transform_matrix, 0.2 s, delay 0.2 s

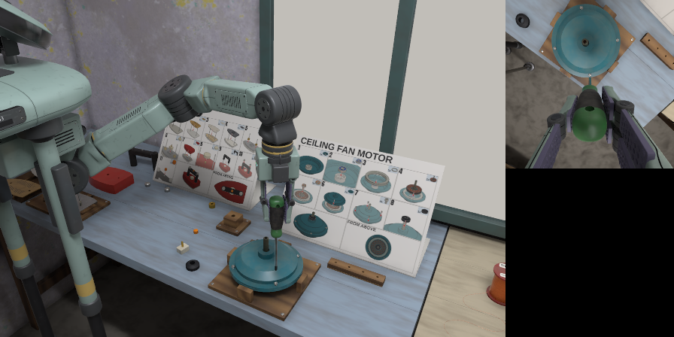R 314 -580 1042, 0 0 -100, 61 -79 0, 31. Base. Camera -385 -944 1569, 76 46 -47, 51 -86 -2
matrix: 0.793 0.609 -0.005 0.314 0.609 -0.793 -0.002 -0.580 -0.005 -0.001 -1.000 1.042; gripper: 0.031
base: 0.000 0.000 0.000

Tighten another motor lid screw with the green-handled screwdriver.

matrix: 0.731 0.682 -0.005 0.311 0.682 -0.731 -0.003 -0.580 -0.005 -0.001 -1.000 1.042; gripper: 0.022
